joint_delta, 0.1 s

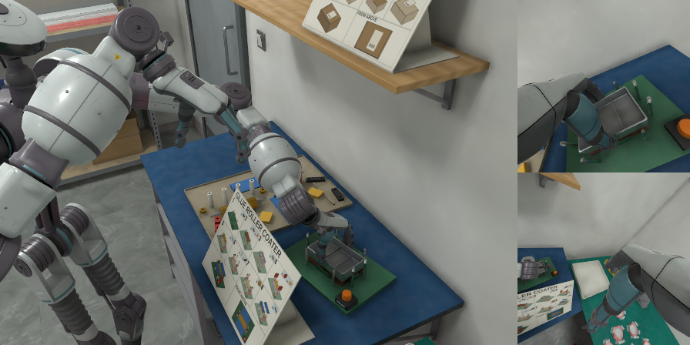R joints 105 38 -60 109 70 -106 61, 637 -106 645, 0 0 -100, 100 0 0, 119, tips 21 -14 152, 30 130 154, 6 130 155. L joints 81 35 -96 78 41 -81 115, 813 264 79, 7 -3 -100, -52 -86 -1, 95, tips 22 -2 154, 30 -117 156, 6 -117 155. Torso joints 560. Base. Camera 1058 -808 1118, -34 76 -56, 92 38 -6

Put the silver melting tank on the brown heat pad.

R500500500501500500500500 L497499500499498501501485t500483501i500510501m500507500 B500500500
